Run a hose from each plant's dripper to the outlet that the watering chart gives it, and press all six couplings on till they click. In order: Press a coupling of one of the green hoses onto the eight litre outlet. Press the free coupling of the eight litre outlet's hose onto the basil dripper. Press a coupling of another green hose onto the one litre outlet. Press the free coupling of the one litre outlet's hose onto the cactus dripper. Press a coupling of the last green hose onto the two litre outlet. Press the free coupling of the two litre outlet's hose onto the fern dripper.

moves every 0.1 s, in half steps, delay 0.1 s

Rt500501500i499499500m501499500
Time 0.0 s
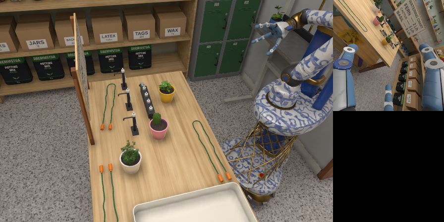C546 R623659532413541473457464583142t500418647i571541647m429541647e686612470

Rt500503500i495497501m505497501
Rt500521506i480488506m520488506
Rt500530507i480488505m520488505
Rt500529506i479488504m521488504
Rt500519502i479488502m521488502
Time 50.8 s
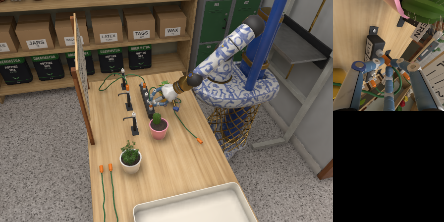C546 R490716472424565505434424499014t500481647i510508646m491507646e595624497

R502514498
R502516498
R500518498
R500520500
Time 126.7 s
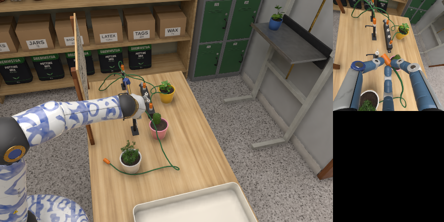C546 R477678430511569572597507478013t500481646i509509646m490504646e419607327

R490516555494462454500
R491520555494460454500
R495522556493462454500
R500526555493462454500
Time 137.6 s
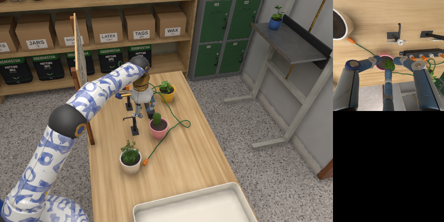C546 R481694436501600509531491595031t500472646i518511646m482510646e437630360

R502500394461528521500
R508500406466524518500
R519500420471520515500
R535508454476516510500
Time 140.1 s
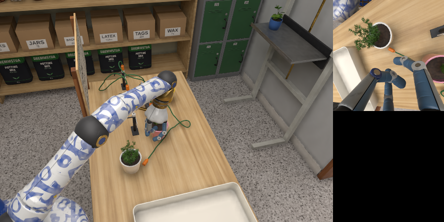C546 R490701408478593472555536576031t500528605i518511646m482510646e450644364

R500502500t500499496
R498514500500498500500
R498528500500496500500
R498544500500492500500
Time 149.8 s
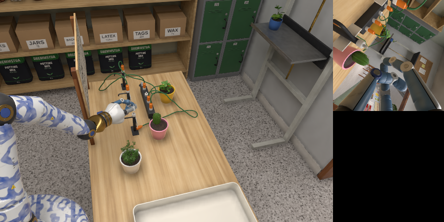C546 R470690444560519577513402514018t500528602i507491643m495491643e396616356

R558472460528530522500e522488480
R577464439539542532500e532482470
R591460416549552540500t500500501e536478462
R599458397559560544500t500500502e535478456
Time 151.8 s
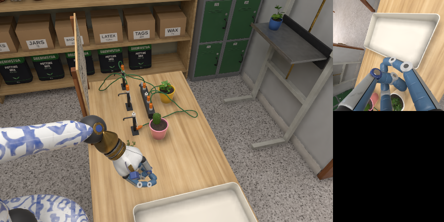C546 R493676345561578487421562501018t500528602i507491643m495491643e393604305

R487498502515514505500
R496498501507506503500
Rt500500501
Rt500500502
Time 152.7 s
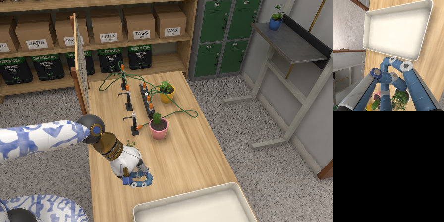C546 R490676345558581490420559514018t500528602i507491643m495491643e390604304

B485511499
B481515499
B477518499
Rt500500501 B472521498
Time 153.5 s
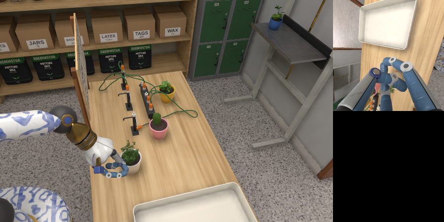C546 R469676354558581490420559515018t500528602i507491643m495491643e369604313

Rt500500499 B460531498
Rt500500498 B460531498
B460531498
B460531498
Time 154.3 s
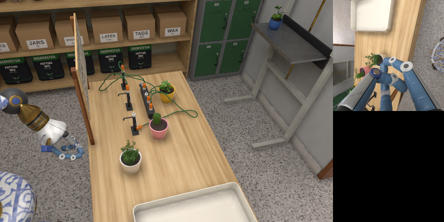C546 R431675369558581489421559516018t500528601i507491643m495491643e331604329

B468525498
B471523498
Rt500500499 B474520499
Rt500500498 B478517499
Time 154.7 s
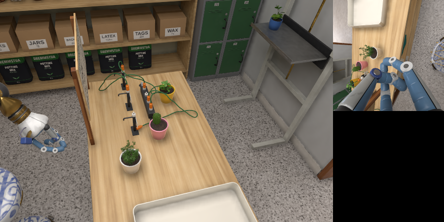C546 R415676375558581489421559516018t500528603i507491643m495491643e315604337

B482514499
B486511499
B491507500
Rt500500501
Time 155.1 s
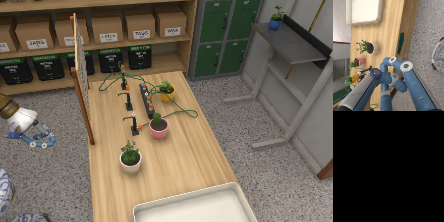C546 R406675379558581488421559516018t500528601i507491643m495491643e306604341

Rt500500502 B499501499
B499503499
B498506498
B497509497
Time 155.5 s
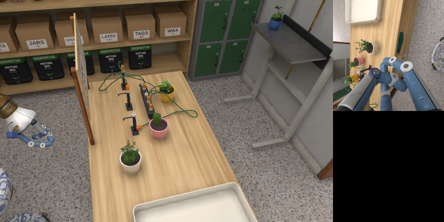C546 R405676380557581489421559517018t500528602i507491643m495491643e304604342

Rt500500499 B497511496
Rt500500498 B496514495
B495517494
B494520493
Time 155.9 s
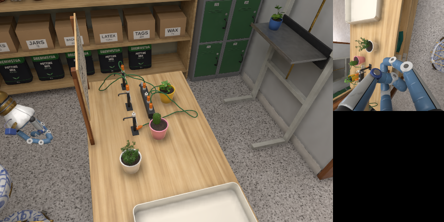C546 R403676383557581488421559517018t500528602i507491643m495491643e302604346

B494522493
R500500500t500500501 B493525492
Rt500500502 B492528491
B491530490
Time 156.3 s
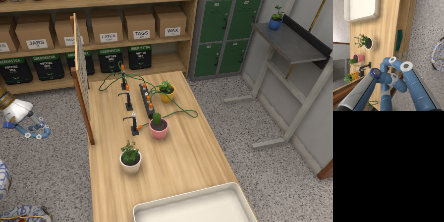C546 R399676389557581487421559519018t500528601i507491643m495491643e297604354

B491532489
B491534488
Rt500500499 B490537487
Rt500500498 B489538487
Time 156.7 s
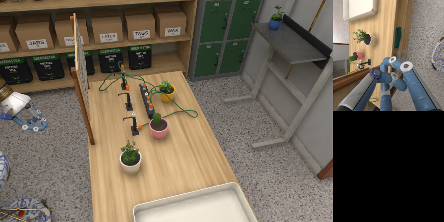C546 R394676398557581485422559522018t500528603i507491643m495491643e291604366

B488541486
B488541486
B488543486
Rt500500501 B487545485
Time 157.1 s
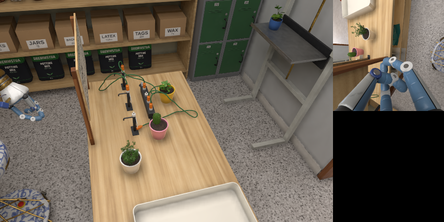C546 R387676409556581483423559525018t500528601i507491643m495491643e283604381

Rt500500502 B487546484
B487547484
B487549484
B486548484
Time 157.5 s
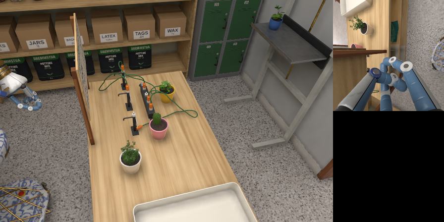C546 R381676422555581480424559528018t500528602i507491643m495491643e275604400

Rt500500499 B486550483
Rt500500498 B486550483
B486550483
B486549483
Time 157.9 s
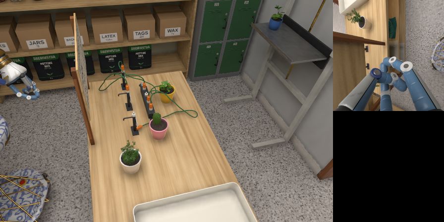C546 R374676438554581477425559532018t500528602i507491643m495491643e268604419

B486550483
Rt500500501 B486550483
Rt500500502 B486549484
B486549484
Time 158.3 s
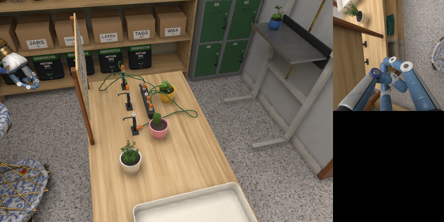C546 R368676453553581475427559535018t500528601i507491643m495491643e261604440

B487547484
B487547484
Rt500500499 B487546484
Rt500500498 B488545485
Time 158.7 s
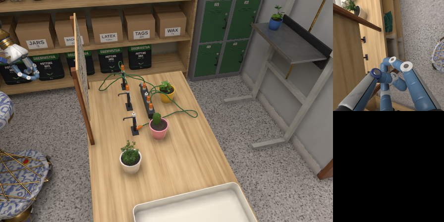C546 R363676467552581472429559539018t500528603i507491643m495491643e256604460

B488543486
B488542486
B488540486
Rt500500501 B489538487
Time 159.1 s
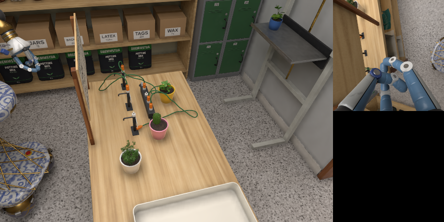C546 R359676481550581470431559542018t500528601i507491643m495491643e252604478

Rt500500502 B490536488
B491534489
B491531489
B491529490
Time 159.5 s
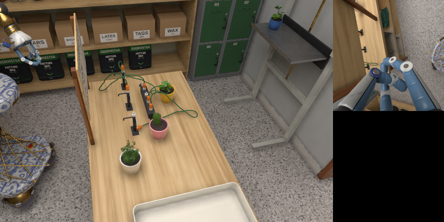C546 R356676493549581468432559544018t500528602i507491643m495491643e249604494

Rt500500499 B492528491
Rt500500498 B493525492
B494522492
B495519493
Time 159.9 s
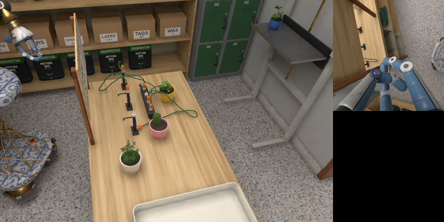C546 R355676502549581467433559546018t500528602i507491643m495491643e247604506

B495517495
Rt500500501 B496514496
Rt500500502 B497511496
B498508497
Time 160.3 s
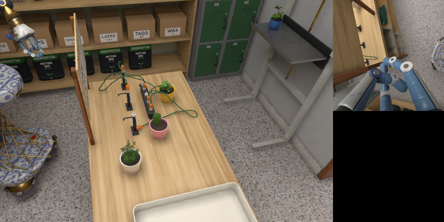C546 R354676508548581466434559547018t500528601i507491643m495491643e246604513

B498505498
hold
Rt500500499 B500502499
Rt500500498 B500503498
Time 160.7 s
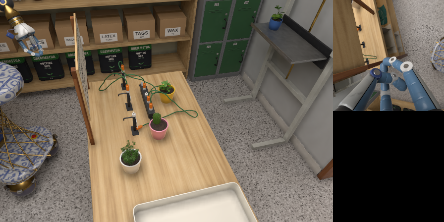C546 R353676509548581466434559548018t500528603i507491643m495491643e246604515

B500505496
B500507495
B500510493
Rt500500501 B499512492
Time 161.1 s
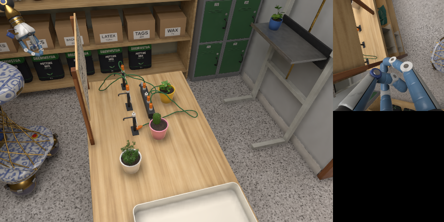C546 R353676510547581465435559548018t500528601i507491643m495491643e246604517

Rt500500502 B499514490
B500517488
B500520486
B500522484
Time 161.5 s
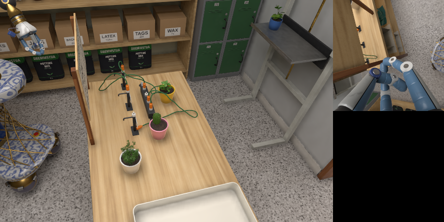C546 R354676512546581464436559550018t500528602i507491643m495491643e247604523

Rt500500499 B500523483
Rt500500498 B500525482
B499528480
B499531478
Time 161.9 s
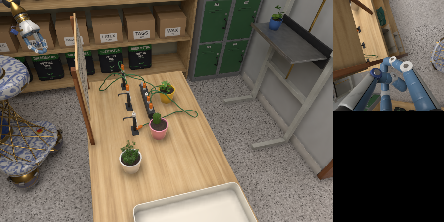C546 R355676517545581462439559553018t500528602i507491643m495491643e249604532

B500533477
Rt500500501 B500534476
Rt500500502 B500536474
B500538473
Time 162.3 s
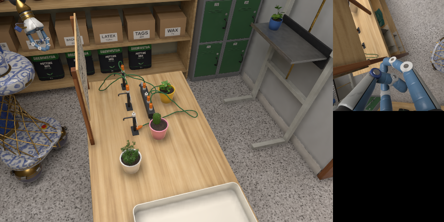C546 R358676522542581459442559557018t500528601i507491643m495491643e252604545

B500540472
B500541471
Rt500500499 B500543469
Rt500500498 B500544469
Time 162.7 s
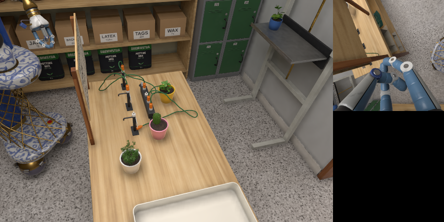C546 R360676529538581456447559562018t500528603i507491643m495491643e257604560

B500547467
B500547466
B500549464
Rt500500501 B500551464
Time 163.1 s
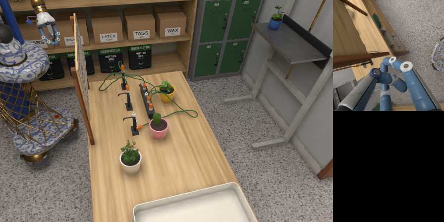C546 R365676537534581452453559566018t500528601i507491643m495491643e265604577

Rt500500502 B500552464
B500553462
B500553462
B501555460
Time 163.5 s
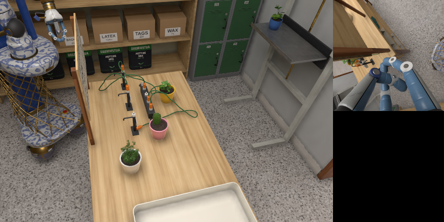C546 R370676545529581449461559571018t500528602i507491643m495491643e275604596

Rt500500499 B501555461
Rt500500498 B500556460
B500556460
B500557460
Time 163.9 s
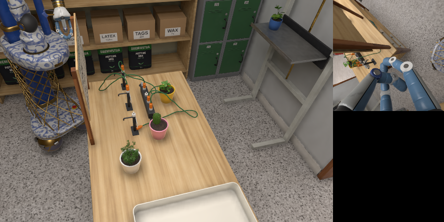C546 R377676552523581446469559575018t500528602i507491643m495491643e289604614

B501558459
Rt500500501 B501557459
Rt500500502 B501559458
B500559458
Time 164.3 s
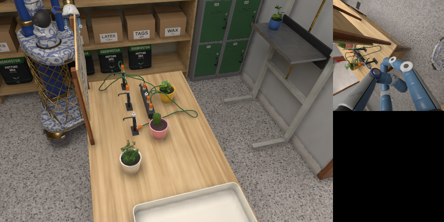C546 R385676559516581444478559578018t500528601i507491643m495491643e305604631

B500559459
B500558459
Rt500500499 B501558459
Rt500500498 B501558459
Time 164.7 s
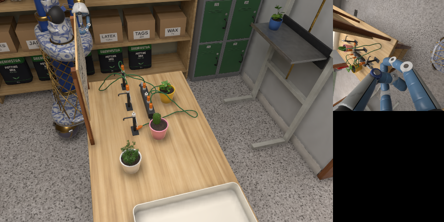C546 R394676566509581442488559580018t500528603i507491643m495491643e323604647

B501558458
B500557459
B500556460
Rt500500501 B500556460
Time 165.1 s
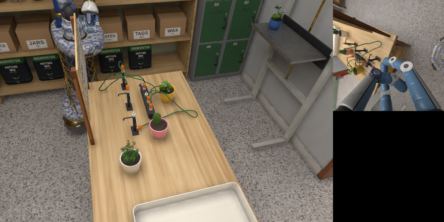C546 R404676571502581441498559581018t500528601i507491643m495491643e343604660

Rt500500502 B501555461
B500554461
B500554461
B500552463
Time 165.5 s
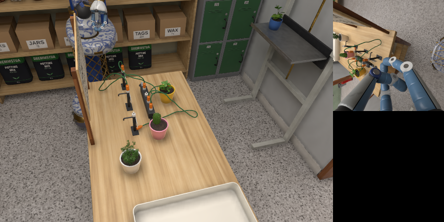C546 R413676575495581442507559581018t500528602i507491643m495491643e363604670

Rt500500499 B501552464
Rt500500498 B500550465
B500549465
B500548466
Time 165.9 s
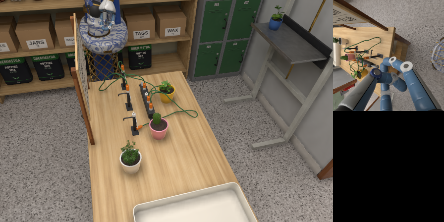C546 R423676577489581442515559579018t500528602i507491643m495491643e383604678

B500546468
Rt500500501 B500545468
Rt500500502 B500543469
B500541471
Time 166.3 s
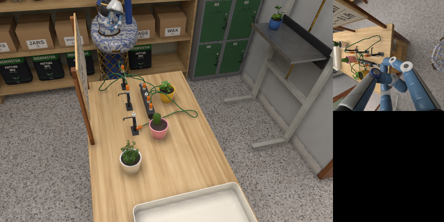C546 R432676579484581444523559578018t500528601i507491643m495491643e402604682

B500539472
B500538473
Rt500500499 B500537474
Rt500499498 B500534476
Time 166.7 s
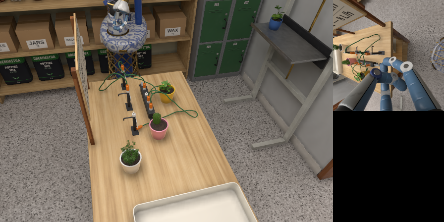C546 R439676579479581445530559575018t500528603i507491643m495491643e418604685

B500531477
Rt500500499 B500530478
B499528480
Rt500500501 B499526482
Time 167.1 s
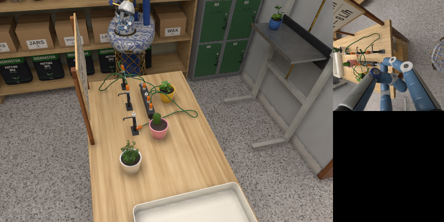C546 R445676579475581447535559573017t500528601i507491643m495491643e431604686

B500524483
Rt500500502 B500521485
B500519487
B499517488
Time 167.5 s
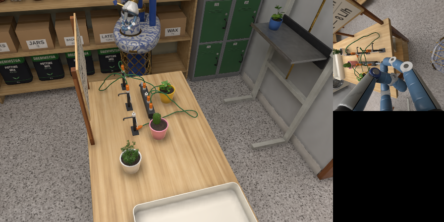C546 R450676579473581448538559571017t500528602i507491643m495491643e441604686

Rt500500499 B500515490
Rt500500498 B500512491
B500509493
B499507495
